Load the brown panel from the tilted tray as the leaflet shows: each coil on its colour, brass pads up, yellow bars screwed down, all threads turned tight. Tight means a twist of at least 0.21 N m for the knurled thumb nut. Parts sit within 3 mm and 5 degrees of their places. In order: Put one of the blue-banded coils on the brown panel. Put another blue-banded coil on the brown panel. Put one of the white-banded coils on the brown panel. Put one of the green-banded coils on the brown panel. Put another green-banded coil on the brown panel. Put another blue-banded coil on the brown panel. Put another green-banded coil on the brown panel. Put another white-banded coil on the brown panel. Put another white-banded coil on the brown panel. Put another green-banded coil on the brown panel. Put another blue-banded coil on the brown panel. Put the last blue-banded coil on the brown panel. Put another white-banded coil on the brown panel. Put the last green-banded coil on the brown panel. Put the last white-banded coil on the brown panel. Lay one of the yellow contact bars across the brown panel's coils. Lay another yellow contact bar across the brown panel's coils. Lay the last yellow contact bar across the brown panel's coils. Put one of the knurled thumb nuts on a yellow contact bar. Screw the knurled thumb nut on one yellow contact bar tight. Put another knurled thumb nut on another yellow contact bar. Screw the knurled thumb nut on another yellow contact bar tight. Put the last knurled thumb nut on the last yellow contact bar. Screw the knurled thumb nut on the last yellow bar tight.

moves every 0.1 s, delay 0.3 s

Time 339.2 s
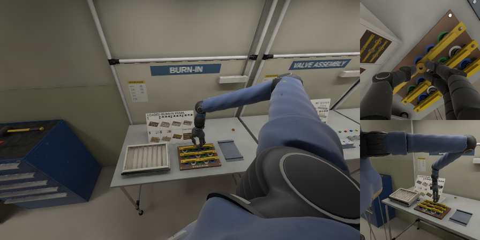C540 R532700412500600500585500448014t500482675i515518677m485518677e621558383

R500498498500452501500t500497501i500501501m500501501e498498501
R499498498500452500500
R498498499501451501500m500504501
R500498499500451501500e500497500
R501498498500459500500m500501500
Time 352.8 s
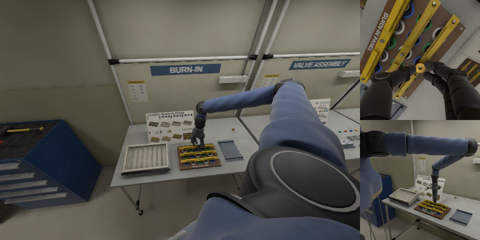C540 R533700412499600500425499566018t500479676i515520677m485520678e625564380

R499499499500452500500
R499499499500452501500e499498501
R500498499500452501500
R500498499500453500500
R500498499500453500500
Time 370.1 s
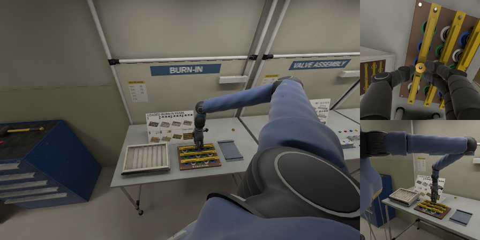C540 R533700412500600499546499411019t500478676i515520678m485520678e623561381

R500498498500453500500t500502500m500498500e499498501
R500498498500453500500t500499501i500500501m500500501
R499498498500452501500t500501500i500499500m500499500
R499499497500452501500t500500501i500500501m500501500e499496501
R500499498501453500500
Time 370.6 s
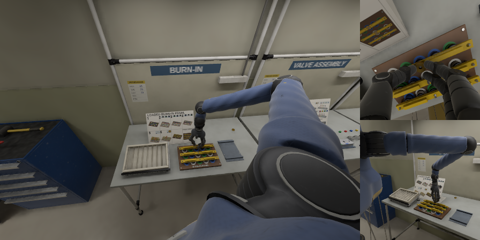C540 R533700412501600500598499480015t500481676i515518678m485518678e622560382

R500498498501452500500
R500498498500453500500
R500498498500469500500t500500499i500500499
R500499499500488500500
hold
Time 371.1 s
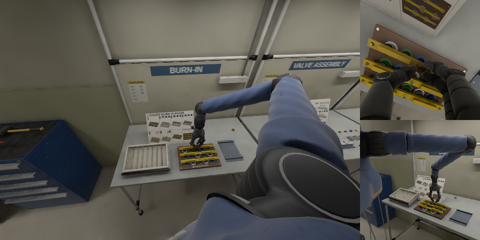C540 R533701412501600501577499564016t500480677i515518679m485518678e622559382

hold
R500502498500500500500
R500505498500503500500
R499504498500520500500e497502502
R499501499500538500500t500498501i500501500e499500501
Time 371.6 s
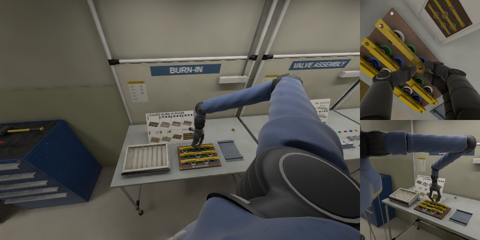C540 R533701412501600501563499578015t500480676i515518678m485518678e621559382

R500501499500546500500t500501500i500498500m500497499
R501501499500548499500t500504499i500497499m500495498
R500501499500549499500
R500501498500549499500m500496499
R501500498501549499500i500498500e500502500
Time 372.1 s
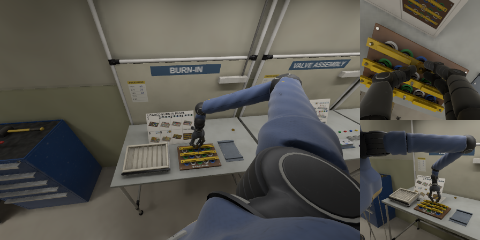C540 R533702412500600500594500534016t500480676i515518677m485519678e621560383

R501501498501549499500
R501501498500548500500
R501501498500548500500
R501501498500549499500e500504500
R501501498500549499500
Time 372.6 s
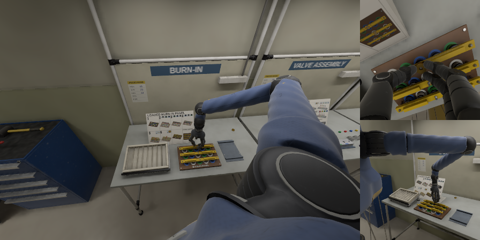C540 R533702412500600500585500447015t500481676i515518677m485518678e622561382

R500501498500548500500
R501501497500548500500e501502499
R501500497500549500500
R500500498499549500500
R500501498499549500500m500498500
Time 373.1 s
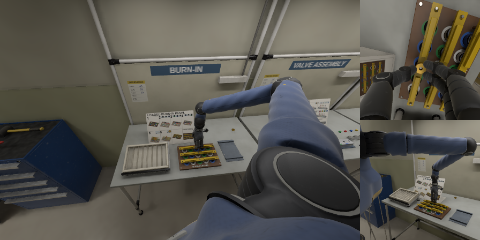C540 R533702412500600500513500401015t500481676i515517677m485518678e623562381

R500501497500549499500e500502500
R500500497500548499500
R500501498500548500500m500498499
R500501497500549500500
R500501496500549500500i500501500e501503499
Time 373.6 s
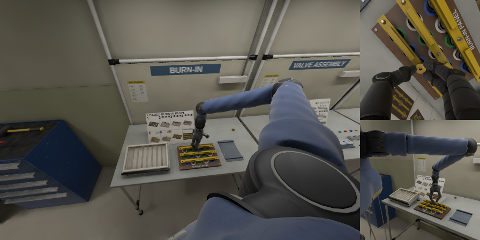C540 R533702412500600500430500428014t500480676i515516677m485517678e623564381

R500501497500549500500i500501500e500501500
R499501498500549500500
R499501498500549500500
R499501497500548500500i500499500
R499501498500548500500
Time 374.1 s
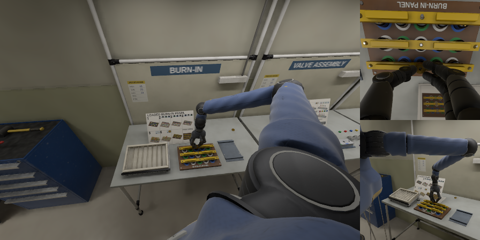C540 R533701412500600500400499509013t500481676i515516677m485517677e624564380

R499501498500549500500m500497499e500501500
R499501498500549500500
R499501498500549500500
R500501499500549500500
R500501498500548499500e498503501
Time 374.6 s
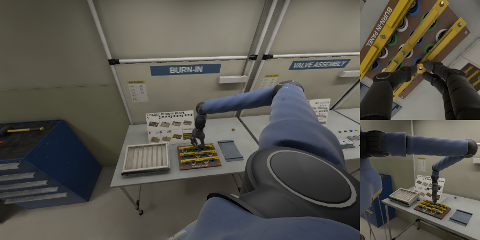C540 R533701412500600500445500583011t500483675i515515677m485517677e625566380

R499501498501533499500i500499500
R500501499501514500500
hold
Ri500501500
Rt500501500
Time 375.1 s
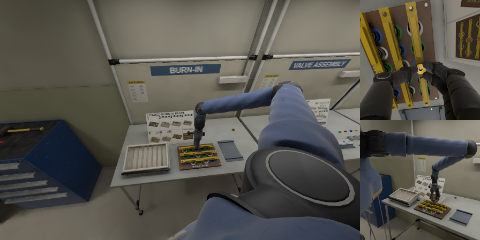C540 R533702412500600501514499599010t500483675i515514677m485518677e625567380

R501499498t500498501i500503501m500499500
R501496498500499499500t500492501i500509501m500505500
R501496498500484500500t500488501i500513501m500510500
R500497498500466500500t500489501i500511501m500510501
R500498498500455500500m500507501e499498501
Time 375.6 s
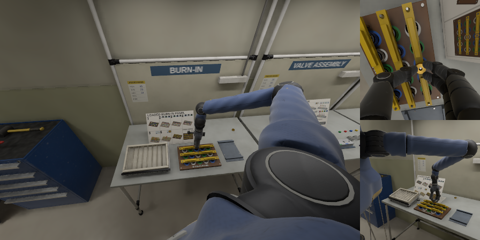C540 R533701412500600500514500599014t500481676i515517677m485518677e625567380

R500498499500452500500
R500498500500452501500
R501499498500452500500e501497500
R500499498500452500500
R499498500500452500500
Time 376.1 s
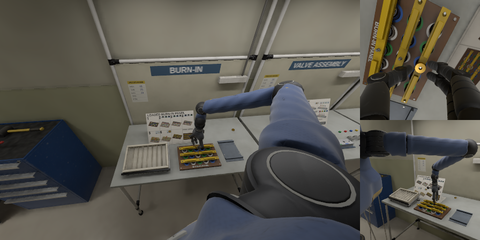C540 R533701412500600500440500580035t500471677i515528678m485528678e625566379

R500498499500453500500
R500498499500453501500e498498501
R500499499500452501500
R499498499500452500500
R500498499500452500500
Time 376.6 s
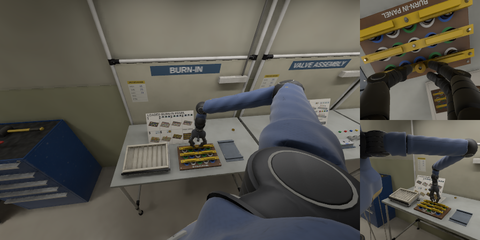C540 R533701412500600500400500504035t500471677i515528678m485528678e625564380

R499498499500452500500e498497502
R499499499500452500500
R498498499500452501500
R500499499500453501500e499497501
R500498499500453500500
